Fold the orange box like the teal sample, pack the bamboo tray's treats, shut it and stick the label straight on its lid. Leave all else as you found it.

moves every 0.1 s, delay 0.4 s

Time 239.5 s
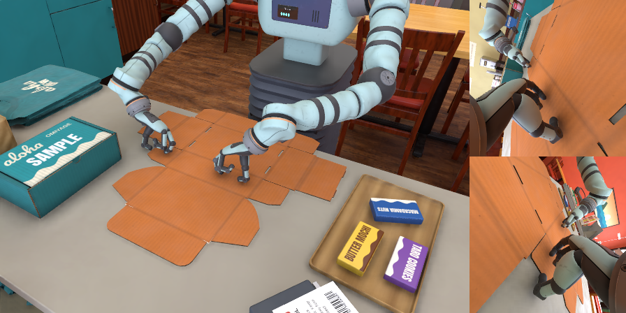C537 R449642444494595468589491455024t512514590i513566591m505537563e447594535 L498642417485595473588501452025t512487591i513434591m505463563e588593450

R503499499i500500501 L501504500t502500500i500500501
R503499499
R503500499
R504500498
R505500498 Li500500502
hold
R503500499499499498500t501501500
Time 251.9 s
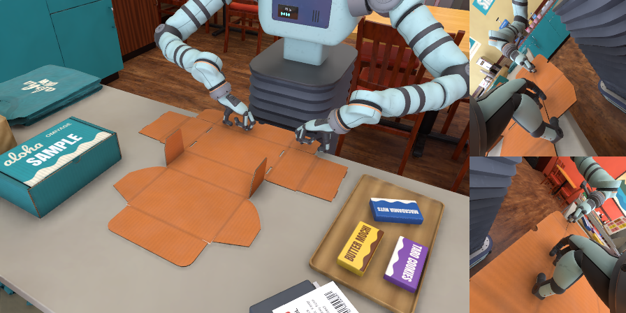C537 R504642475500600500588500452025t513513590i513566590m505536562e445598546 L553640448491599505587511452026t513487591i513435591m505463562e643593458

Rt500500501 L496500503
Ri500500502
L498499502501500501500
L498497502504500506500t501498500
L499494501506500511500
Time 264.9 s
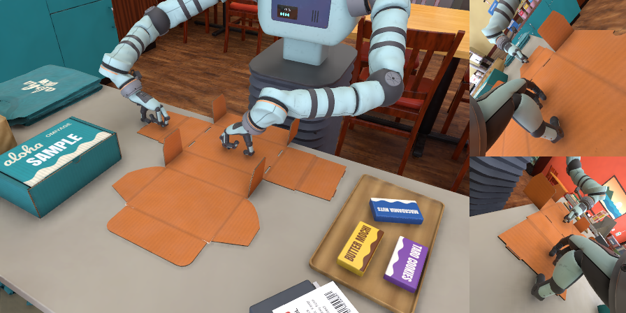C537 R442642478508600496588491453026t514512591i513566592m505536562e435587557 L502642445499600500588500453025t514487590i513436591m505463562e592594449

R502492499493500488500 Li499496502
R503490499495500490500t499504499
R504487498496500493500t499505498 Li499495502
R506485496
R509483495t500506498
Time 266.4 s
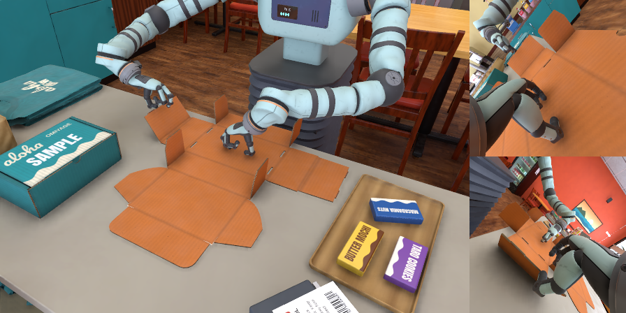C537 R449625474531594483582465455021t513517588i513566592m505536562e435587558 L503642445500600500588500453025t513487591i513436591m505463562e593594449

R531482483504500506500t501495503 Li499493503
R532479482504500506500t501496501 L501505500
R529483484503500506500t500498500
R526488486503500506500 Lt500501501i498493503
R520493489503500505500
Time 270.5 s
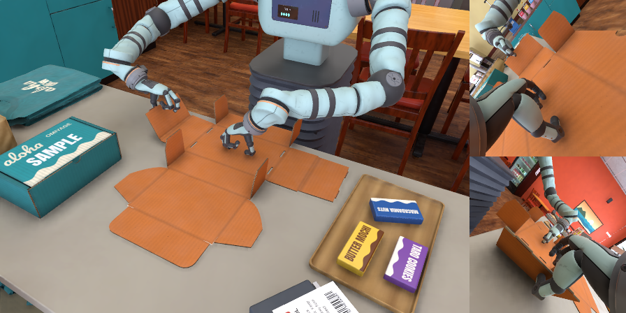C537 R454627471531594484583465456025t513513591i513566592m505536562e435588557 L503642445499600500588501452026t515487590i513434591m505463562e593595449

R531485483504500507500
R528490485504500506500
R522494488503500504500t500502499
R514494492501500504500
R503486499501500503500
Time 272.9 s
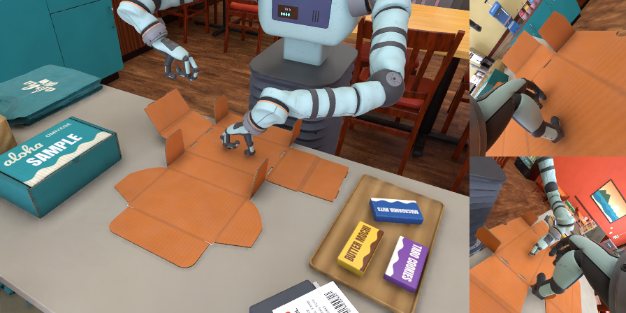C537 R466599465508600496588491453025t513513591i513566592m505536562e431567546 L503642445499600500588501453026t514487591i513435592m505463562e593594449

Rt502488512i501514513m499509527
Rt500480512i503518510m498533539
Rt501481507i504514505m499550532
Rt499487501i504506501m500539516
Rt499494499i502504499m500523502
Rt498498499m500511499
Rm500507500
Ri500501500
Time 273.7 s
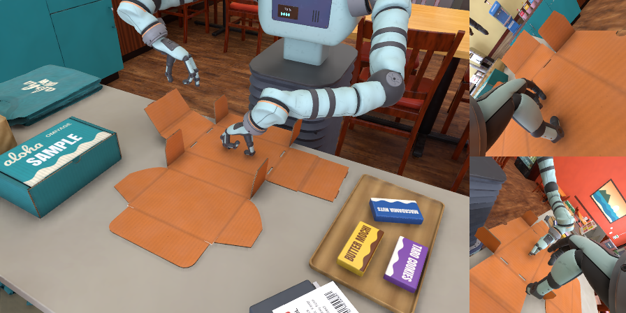C537 R466599465508600496588491453066t514495604i516585605m503563602e431567546 L503642445499600500588501453026t514487590i513434591m505463562e593594449

hold
R502500499 L501503500i498494503
R510502496501500500500 L502493500
R520504493503500500500 L508482498t501500500
R533507489504500501500 L525478492501500501500t499500500i500501500
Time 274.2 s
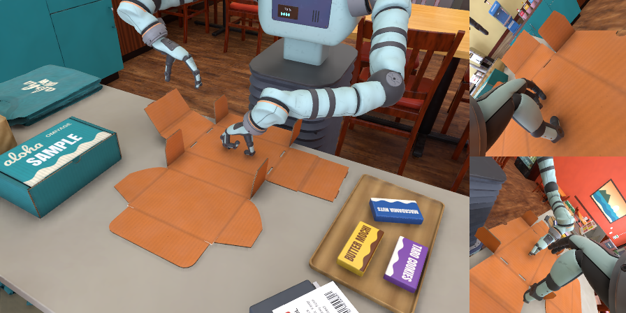C537 R466599465508600496588491453080t513490603i518589604m504590605e431567546 L503642445499600500588501453026t514487590i513434591m505463562e593594449

R542509486504500501500 L543481485501500503500i501505498
R546509485505500501500 L552487482502500503500t499500500
R546511484505499501500 L553491481502500503500i501503498
R542515485505499500500 L552493480502500503500i500502499
R538520486504500500500 L551495480502500502500
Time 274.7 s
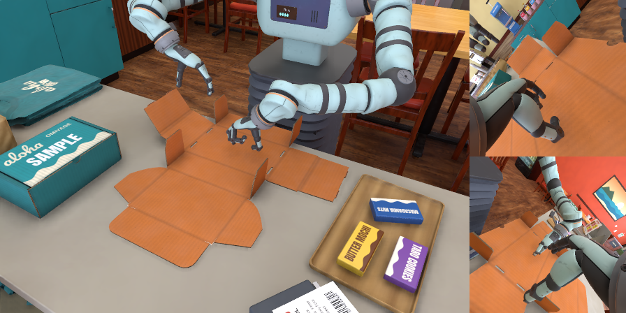C537 R476602461507600501588494453080t512490603i518589604m504590605e433568541 L510636442498600501588502453028t514487591i512430594m505463562e598592447

R529529490503501500500 L551496478502500501500
R519539495 L549497477
R509544499 L546498477
R502544501 L542500478
R500537501 L536505481
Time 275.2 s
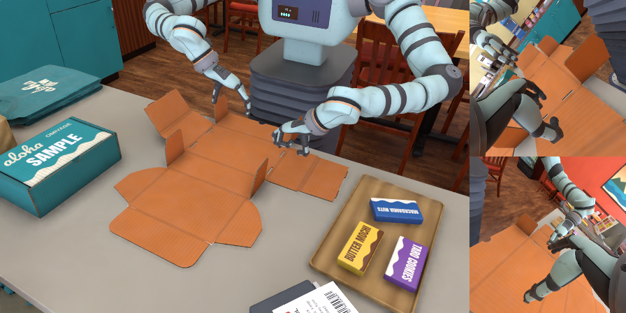C537 R500612453506599510588500453080t512490603i518589604m504590605e444572524 L538632432493600503588508453026t513487591i513434592m505463562e624589447

R499529501 L529511485
R499523502 L515516492
R500517502 L504517499
R499510502 L500510502
hold
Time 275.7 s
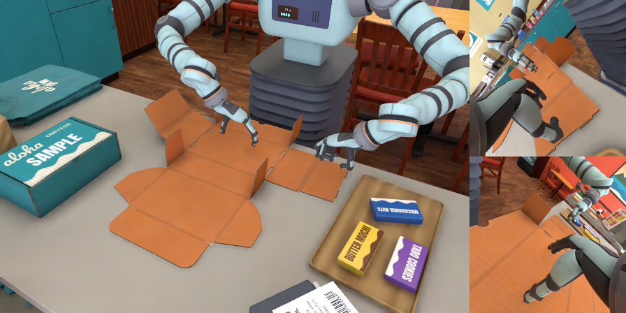C537 R503635452506599511588500453080t512490603i518589604m504590605e451585523 L562633420492600504588509453026t513487591i513435592m505463562e639585451

Rm499499502
hold
Rm499499503
Rm498499503
hold
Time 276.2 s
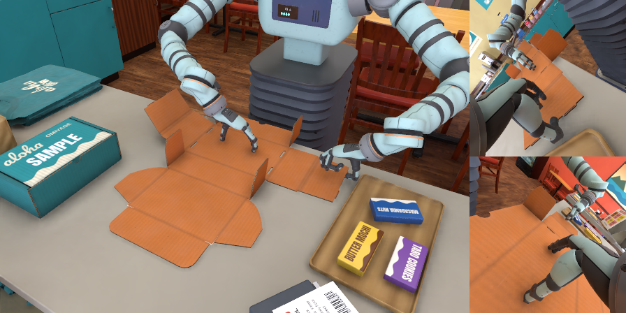C537 R503639452508599509588497452080t512490603i518589604m504590604e453589524 L564639419493600504588508453026t513487591i513435592m505463562e639588452

R500508502503499503500
hold
Rm498499503
hold
Rt500500499
Rt500501499
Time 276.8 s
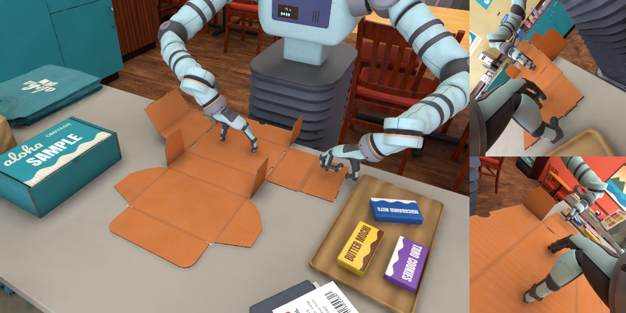C537 R503639452508599509588497453080t513490603i518589604m504590605e453589524 L564639419493600504588508453026t513487591i513435592m505463562e639588452

hold
Rt500500501
hold
Rt500500501m498499501
Rt500499500
Rt500499500m497500501
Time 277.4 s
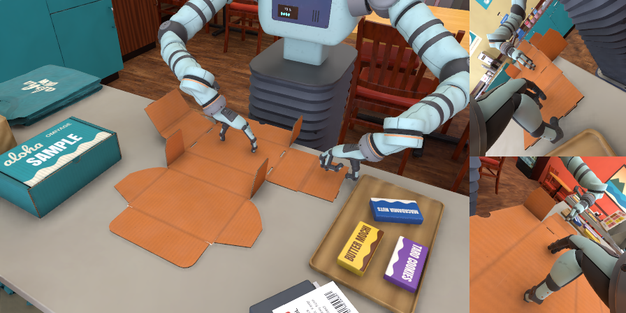C537 R503639452509599508588496453080t513490602i518589604m504590606e452589524 L564639419493600504588508453026t513487591i513435592m505463562e639588452

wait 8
Rt500499499
hold
hold
hold
hold
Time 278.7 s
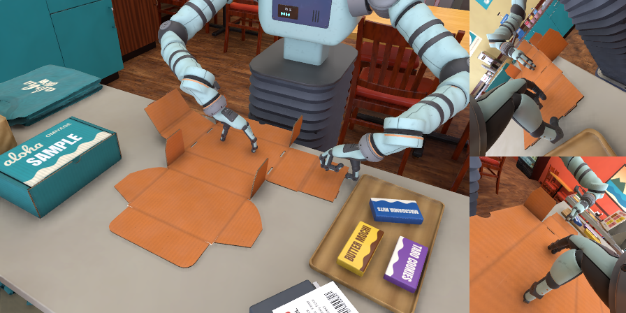C537 R503639452509599508588496453080t513490603i518589604m503590605e453589524 L564639419493600504588508453026t513487591i513435592m505463562e639588452

Rt500501500
hold
Rt500503501
Rm498500502
Rt501504502
Rt501505502
Rt501505501
Rt501505501
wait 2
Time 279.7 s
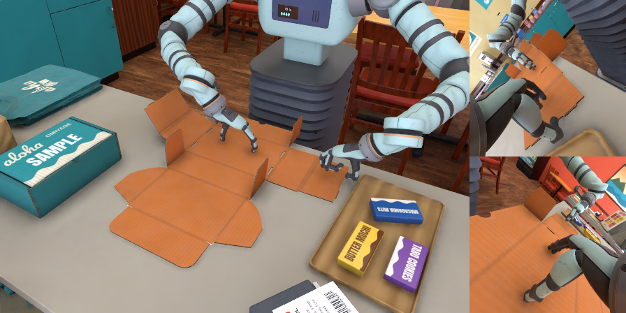C537 R503639452509599508588496453080t513491603i518589604m503590605e453589524 L564639419493600504588508453026t513487591i513435592m505463562e639588452

hold
Rt500503500
Rt500502499
L500504499
Rm498499501 L499510498500500501500
Rt500502501 L499509498
L499504500
L498500501
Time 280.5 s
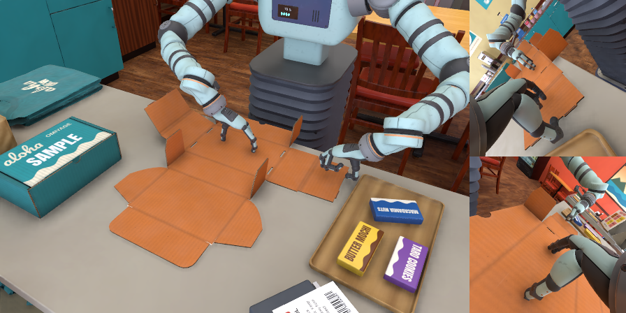C537 R503639452508599509588497453080t513493603i518589604m503590605e452589524 L564639419493600504588508453026t513487591i513435592m505463562e639588452

L496500502
Rm498499502 L496500502
hold
Rt500501500 L499498500502500504500
L500496500506500510500t501498500
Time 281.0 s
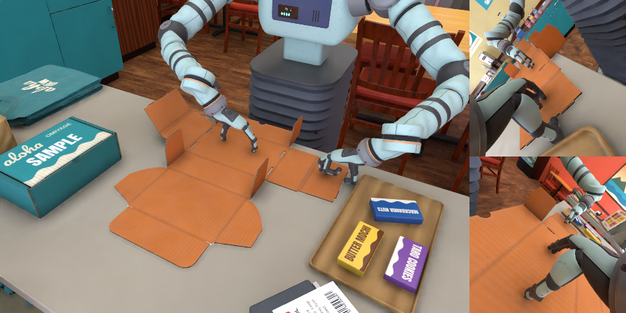C537 R503639452508599509588497453080t513493603i518589604m503590605e453589524 L564642419492600504588509453026t513487590i513435592m505463562e637590453

L500494500508500513500
L500493500507500513500
L499491501505500511500t500497499
Rt500502500m498500502 L497489501504500508500
L495487503503501504500t500496499
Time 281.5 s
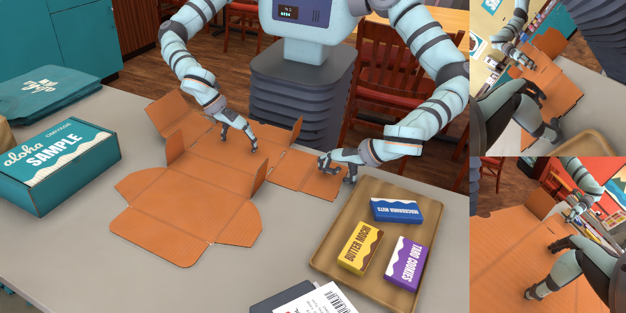C537 R503639452508599509588497453080t513493603i518589604m503589605e453589524 L563641419485599508587517454027t513488591i513435592m505463562e638591453

L493485504
Rt500501500 L490483505t500495498
L488482507t501494498
Rm498502501 L485483508
L483486509501500501500t501494498
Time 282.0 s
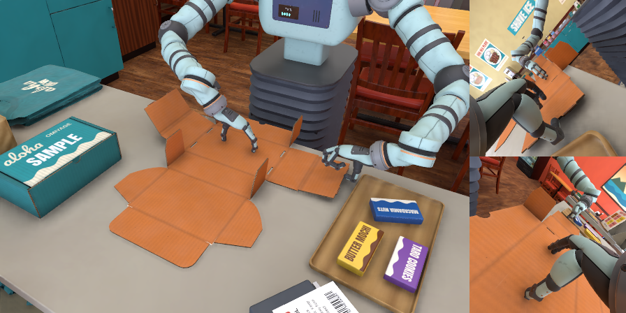C537 R504639452508599509588497453080t513493603i518589604m503588605e453589524 L563636419469594516582535455028t513489591i513435592m505463562e638592455

L483490510
Rm498503501 L485494509t500495499
Rm499503501 L493496504
L503497498t501500501
L514504492t501501501
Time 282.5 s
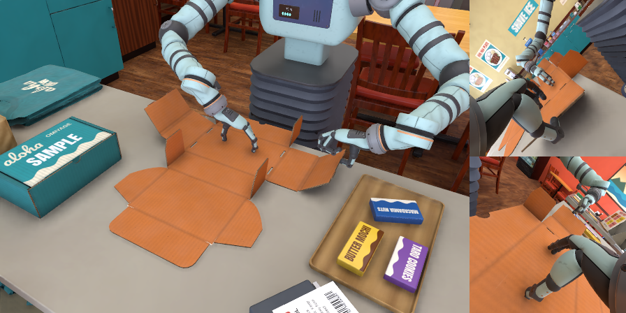C537 R504639452508599508588497453080t513494603i518589604m503588605e453589524 L558627421469594516582535456026t514487590i513435592m505463562e639589453

L522515488t500503501
L519524490t499504501
L509528495
L496522501
L484511508
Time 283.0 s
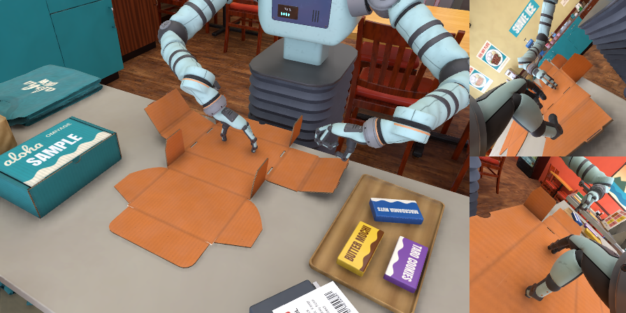C537 R503639452508599509588497453080t514495603i518589604m504590605e453589524 L558625422469593517582536455022t514483589i513435592m505463562e639589453

L482497510
L487486507
L491482505
L491484505
Rm498502501 L489484506500500500500
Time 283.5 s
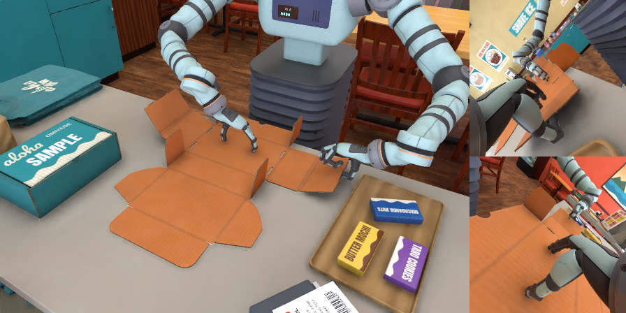C537 R503639452508599509588497453080t514495603i518589604m504590605e452589524 L560636420468593517582536456026t513487590i513435592m505463562e637594455

L486482508499500499500
L480479511498500496500
L475476514497500494500t500499500
L471476516496500493500
L468479518496500492500
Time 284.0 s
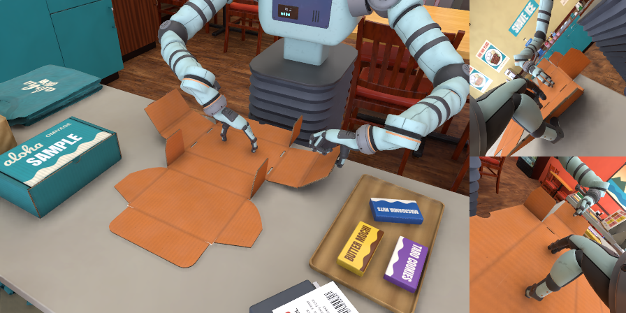C537 R503639452508599509588497453080t514495603i518589604m504590605e453589524 L554628424469593516582535456026t513487590i513435592m505463562e637592454

L468484518496500493500
L470489516497500494500
L476493512498500495500m500501500
L483496509498500497500
L494491503498500498500t499497499
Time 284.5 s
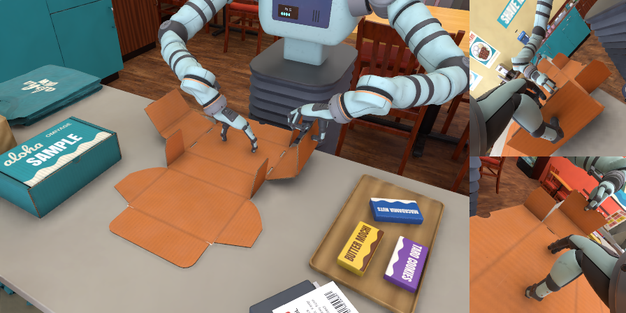C537 R503639452508599509588497453080t513495603i518589604m503590605e453589524 L540617431480597510586522454026t513487591i513435592m505463562e631585447

L506482497499500498500
L516474491499500498500t499497499m500501499
L522470487499500498500
L521475487
L517486490
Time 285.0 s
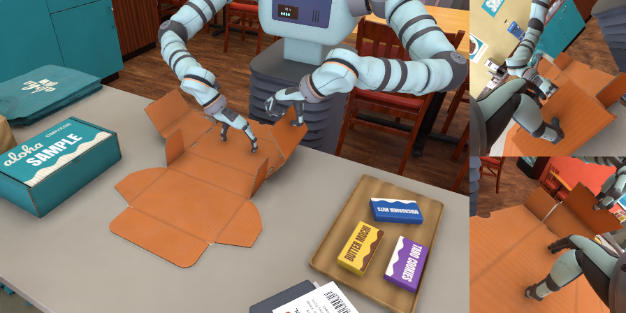C537 R503639452508599509588497453080t513495603i518589604m503590605e453589524 L530612437489599505587512453027t514488591i513435592m505463563e622580443

L510493494t500501501
hold
hold
hold
hold
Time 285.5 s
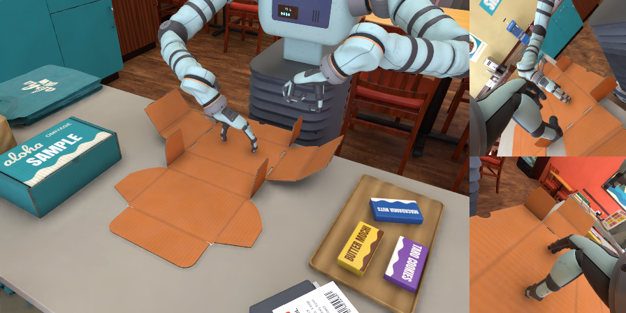C537 R503639452508599509588497453080t513495603i518589604m503590605e453589524 L540599432492600503588509453024t513485590i513435592m505464562e629571442

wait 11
Rt501499500
hold
hold
hold
hold
hold
hold
Rm498502502
hold
hold
hold
R500509501
hold
Rt500499500m498501501 Lt501501501i500498503m500500502
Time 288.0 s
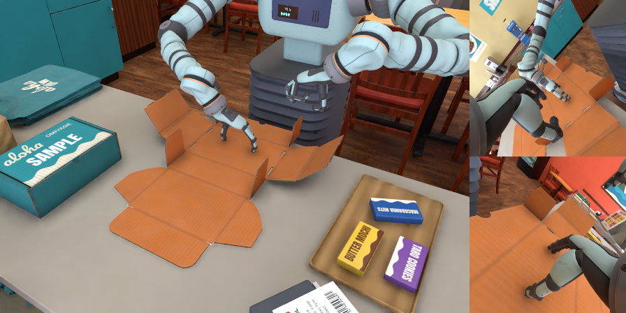C537 R503639452508599509588497453080t514495603i518589604m503590606e453589524 L540599431492600504588509453024t513486591i513435592m505464562e629571442

Rm498501500 Lt501506508i500492510m499498515
Lt502515513i502483513m498482534
Lt500521510i504483509m498462539
Lt500517505i505486503m499454528
Lt499510501m500462511
Lt499504500m500478501
Lt499502500
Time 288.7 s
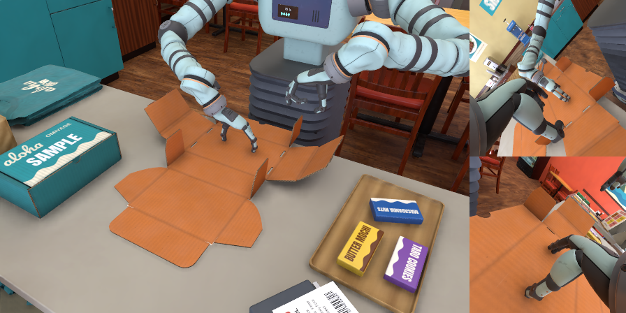C537 R503639452508599509588497453080t514495603i518589604m504590605e453589524 L540599431492600504588509453044t514496602i514421604m504457587e629571442

hold
hold
Rt499500500
Lt500497501i500501500m500501500
L501501505499500500500t500489501i500506501m500507500
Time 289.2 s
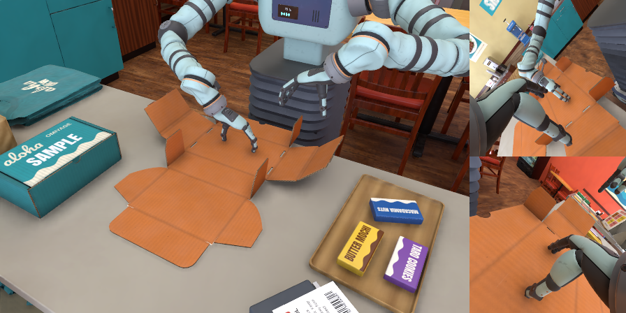C537 R503639452508599509588497453080t514495603i518589604m504590605e453589524 L540599431492600504588509453081t513510604i518411604m503411605e629571442

L502503513497500500500t500484501i500512501m500512500
L504505523494500500500i500514500m500512500
L505507530492499501500t500489500i500512500m500512500
L505509534491499501500t500488500i500511500m500512500
Rm498501502 L505510535490500501500t500488500i500512500m500512500
L505511533491500501500t500494500i500507500m500511500
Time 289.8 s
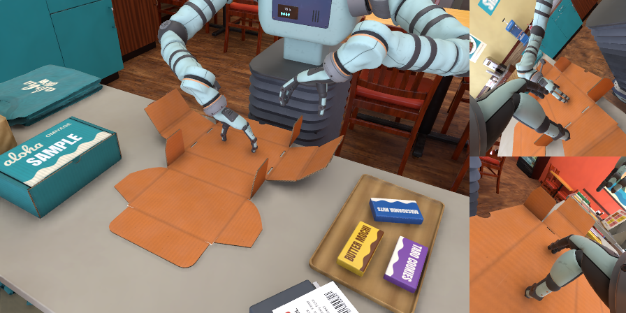C537 R503639452508599509588497453080t514495603i518589604m504590605e453589524 L541600434492600501588508453071t513501605i518418605m503417605e631571442

L505514530492500501500t500497500i500505500m500505500
L503518522494500500500i500501500m500501500
L502520513t500488497i500509498m500503499
L501519505t500498500i500502500m500502500
L500517501t500491498i500507499m500504499
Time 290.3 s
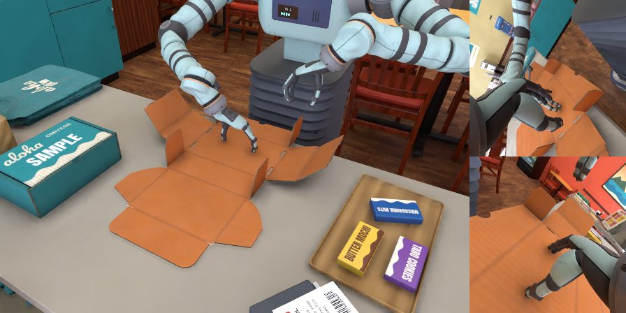C537 R503639452508599509588497453080t514495603i518589604m503590605e453589524 L543605452490598483588500453036t513484605i518436605m503435605e638572446

L500510500t500504501i500497501m500500501
hold
hold
Rm498501501
hold
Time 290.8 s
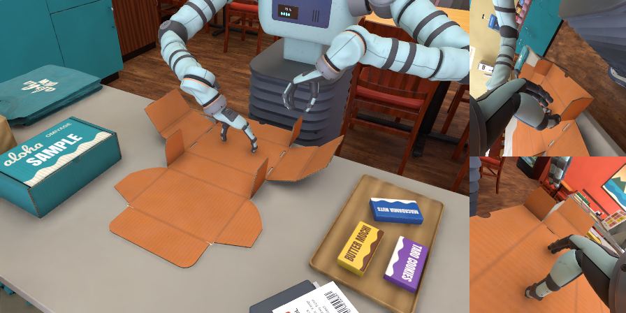C537 R503639452508599509588497453080t514495603i518589604m503590605e453589524 L544615458490597478588498453026t513479604i518442605m503439605e639579449

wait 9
L500500499
hold
hold
hold
hold
hold
hold
hold
Rm498501500 L501514499t500497500i500502500m500502500
L501527499t500492499i500505499m500504499
Rt499499500 L501523500t500497500i500502500m500502500
L500513500t500490498i500507499m500504499
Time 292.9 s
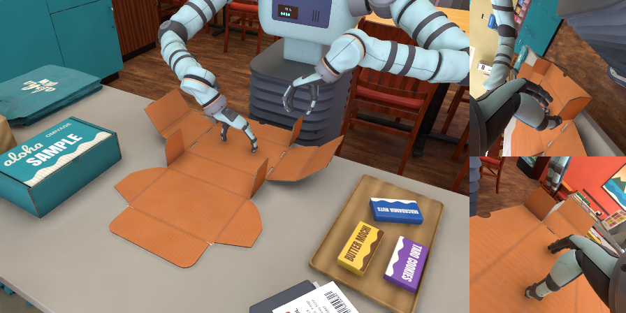C537 R503639452508599509588497453080t514495603i518589604m503590605e453589524 L544616458491597478588498453030t513482604i518439605m503439606e639580449

L500506500t500502500i500500501m500501500
Rm498501502 Li500499500
hold
Lt500500501i500504500m500502500
Lt500497500m500505500
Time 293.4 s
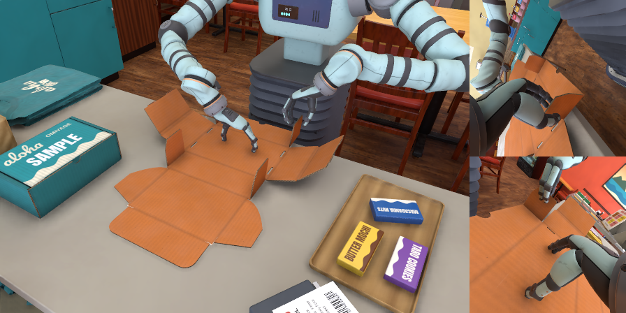C537 R504639452507599509588498453080t513494603i518589604m503590604e453589524 L544626458490597478588498453021t513476604i518443605m503442605e640585452

Lt500496500
Lt500495500i500506500m500505500
Li500506500m500505500
Lt500496500i500506500m500505500
Lt500496500i500506500m500505500
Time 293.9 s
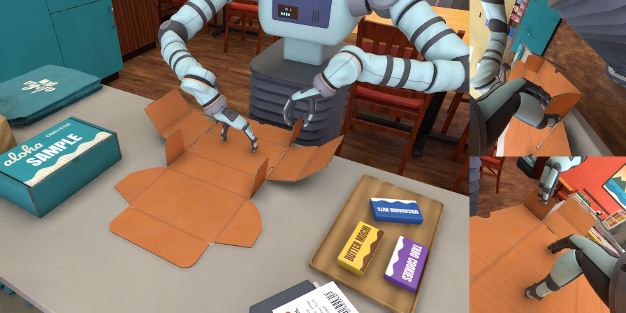C537 R503639452508599509588497453080t513495604i518589604m503590605e453589524 L544626458491597478588498453019t513477604i518446606m503445605e640586452

Lt500496500i500506500m500505500
Lt500496500m500505500
Lt500496500i500504499m500505500
Rm498501502 Lt500495498i499505498m500501499
Lt501486495i499510496m500503498
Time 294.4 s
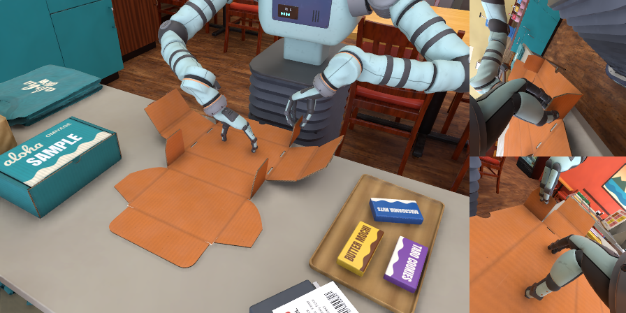C537 R503639452508599509588497453080t513495604i518589604m503590605e453589524 L544626458490597478588498453006t513471604i518453606m503452605e640586452

Lt502478490i498515493m501505496
Lt503477489i498516492m501506496
Lt502477489i497517492m501507496
L499498498501500500500i497517492
L497496495502500499500
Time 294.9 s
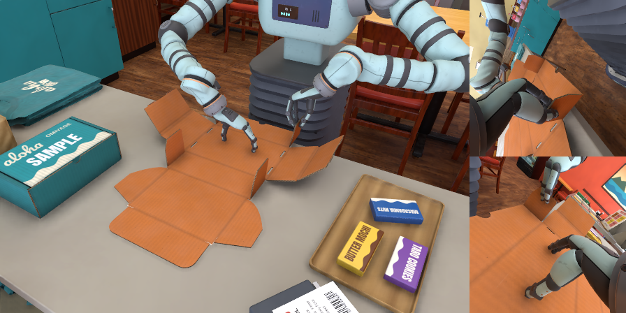C537 R503639452508599509588497453080t513495604i518589604m503590605e453589524 L544626458491597478588498453000t513469604i518457606m503456605e640586452

Rm499501501 L496495492503500497500m499507497
L494495489504500496500
L491495486505499495500
L490496482506499494500
L488498479507500493500
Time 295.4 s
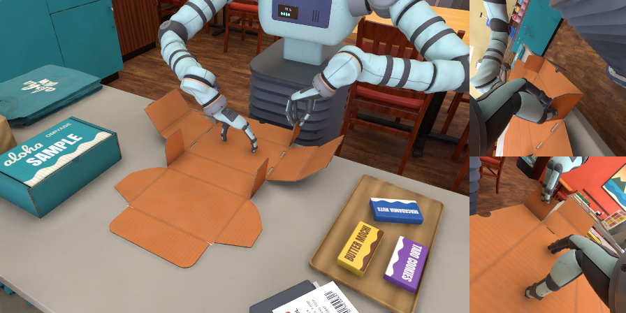C537 R503639452508599509588497453080t513495604i518589604m503590605e453589524 L544626457491597479588498453000t513467604i518457606m505457604e639585451

Rt499499499 L487501478507500493500
L487505478507500493500
Rm501500501 L488508479507499493500
Rt500499500 L489511481507499494500
L491513483507500496500
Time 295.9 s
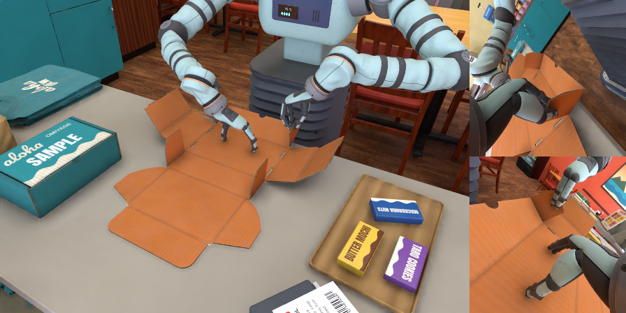C537 R503639452508599509588497453080t513495604i518589604m502590605e453589524 L540624450501600491588495453000t513467604i518457606m503457605e630581446

Rm501499502 L494514487506500497500
L496513490504500497500
Rm501499502 L498511493502500498500
Rm501498502 L499509495501500499500
hold
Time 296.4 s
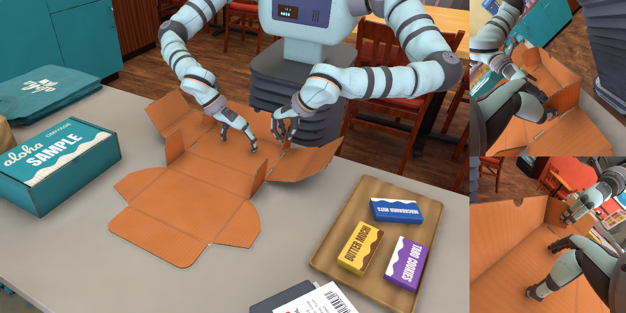C537 R503639452508599509588497452080t513495603i518589604m503591605e453589524 L534627441512599506587492452000t513467604i518458606m503457605e618581442

L501504499
L501503500
hold
Rm501497501
hold
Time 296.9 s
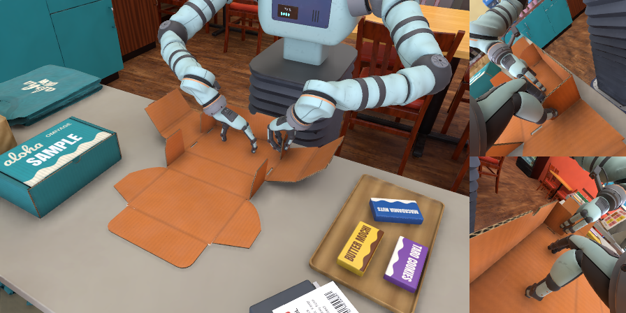C537 R503639452508599509588497452080t514495603i518589604m503591605e453589524 L532631438515598511587492452000t513467604i518458606m503457605e613582442

hold
hold
Rm501497502
hold
hold
hold
hold
Rm501496503
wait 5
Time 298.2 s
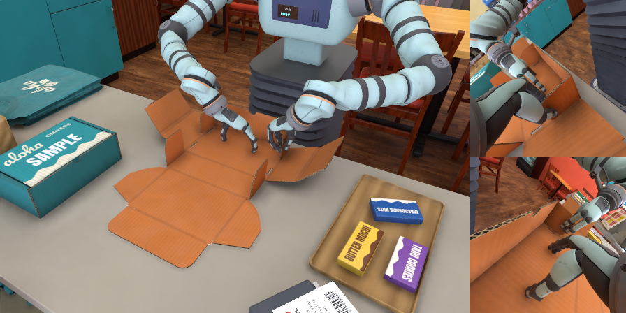C537 R503639452508599509588498452080t514495603i518589604m503590605e453589524 L532631438515598511587492452000t513468604i518458605m503457605e613582442

hold
Rm502495502
hold
Lt501480492i499514494m501506497
Lt500492497i499506498m501502499
Lt500501500i501500500m500499500
Li502499500
Lt501501500i501497500m499498500
Rt498500500 Lt500501499i500496500m500497500
Lt500503499i500493500m500494500
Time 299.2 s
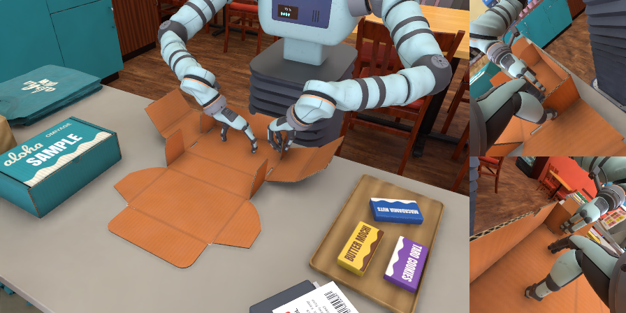C537 R503639452508599509588497452080t514495603i518589604m504590605e453589524 L532632438515598511587492452000t512469604i516458605m503457605e613583442

Rm501495502 Lt499509499i500485499m500488500
Lt499510500i500484498
Lt500505500i500490499m500493500
L500499499t500500501i500497500
L495497491498500502500t500503501i500496501m501495500
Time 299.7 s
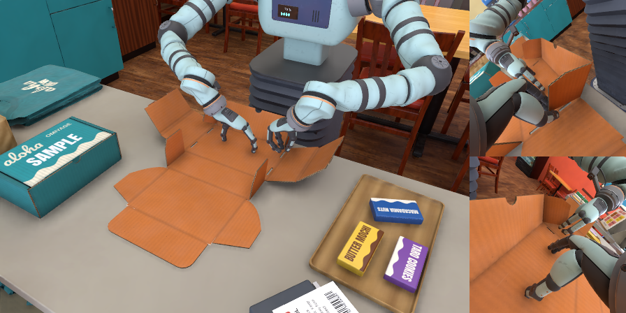C537 R503639452508599509588497452080t514494603i518589604m504590605e453589524 L532632438515598511587492452006t513472604i517455606m503452605e613583442

L489494480495500505500
Rm501495501 L483491470491500507500t500503500
L480490463489501509500i500499500
L480490463489501509500
Rt498500500 L481490465489500508500
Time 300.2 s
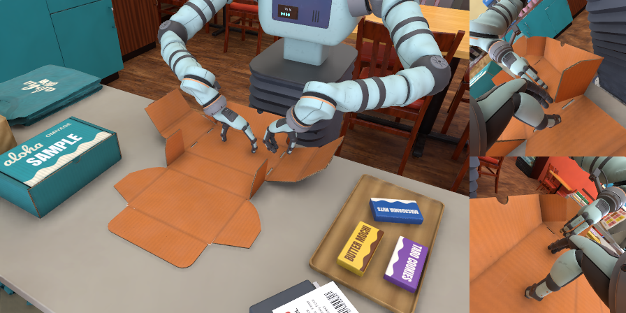C537 R503639452508599509588497452080t514494603i518589604m504590605e452589524 L531631435513599508587493452026t512480605i518441605m503442605e613583442

L484491470491500508500
Rm501495503 L486493476492500507500
L492496485
Rt497500500 L497497494498500501500
hold
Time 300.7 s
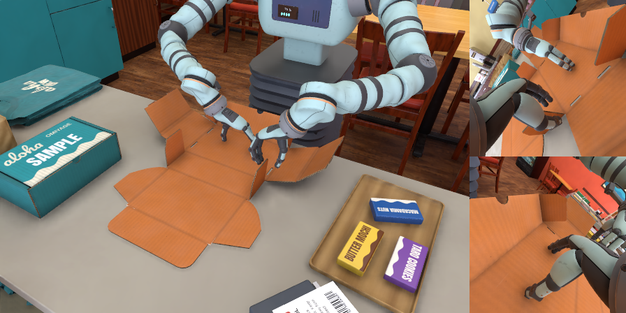C537 R503639452508599509588498452080t514494603i518589604m504590604e453589524 L520626415498599490588497452030t512482604i518439605m504439605e604582441

hold
hold
hold
Rm501494503
hold
hold
